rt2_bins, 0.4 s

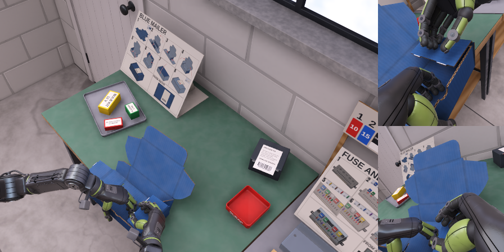R 461 -50 957, -8 86 -50, 99 13 7, 25, tips 15 27 124, 21 67 126, 4 67 125, -12 68 122, -21 69 108. L 426 16 870, -15 -22 -96, -87 49 2, 53, tips 16 -10 124, 21 -78 125, 4 -79 124, -12 -73 120, -28 -76 109. Base. Camera 236 -542 2012, 43 47 -77, 74 -67 0

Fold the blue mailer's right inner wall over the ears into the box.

0 133 116 142 128 128 128 165 128 124 128 128 132 128 128 132 128 126 133 128 129 133 128 128 128 128 128 128 128 115 128 128 128 128 128 128 128 128 128 128 128 128 128 128 128 128 128 128
